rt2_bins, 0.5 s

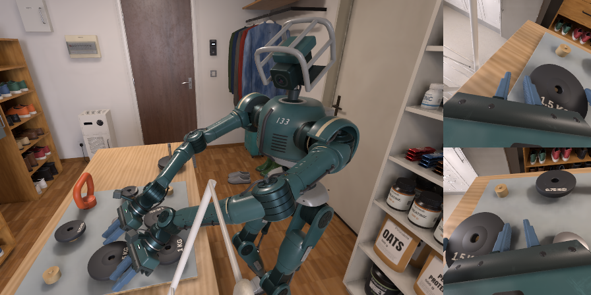R 740 -29 50, 81 5 -58, 6 -100 0, 27. L 724 147 52, 80 9 -59, 10 -100 -1, 27. Base. Camera 649 633 632, -41 -81 -42, -89 45 -1

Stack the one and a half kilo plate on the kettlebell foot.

0 97 101 166 128 129 98 186 114 101 164 127 126 98 185 128 128 128
